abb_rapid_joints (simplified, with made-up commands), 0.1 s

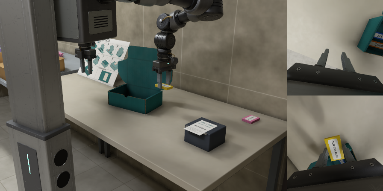R joints 78 27 -107 104 -71 -16 91, 453 -191 931, 0 0 -100, -97 25 0, 43. L joints 79 39 -108 118 -71 -19 -13, 404 258 943, 0 0 -100, 0 -100 0, 40. Torso joints 890. Base. Camera -715 -850 1353, 79 52 -34, 55 -83 0
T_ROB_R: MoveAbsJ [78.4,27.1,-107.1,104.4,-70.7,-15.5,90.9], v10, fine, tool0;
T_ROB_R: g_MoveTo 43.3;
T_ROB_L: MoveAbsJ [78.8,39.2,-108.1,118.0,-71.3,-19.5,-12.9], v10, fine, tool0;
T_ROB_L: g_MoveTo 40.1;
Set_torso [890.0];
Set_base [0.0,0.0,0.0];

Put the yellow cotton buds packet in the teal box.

T_ROB_R: MoveAbsJ [79.5,17.4,-107.9,101.8,-71.2,-14.1,92.3], v400, fine, tool0;
T_ROB_R: g_MoveTo 37.5;
T_ROB_L: MoveAbsJ [78.9,39.2,-108.1,118.0,-71.4,-19.4,-12.9], v10, fine, tool0;
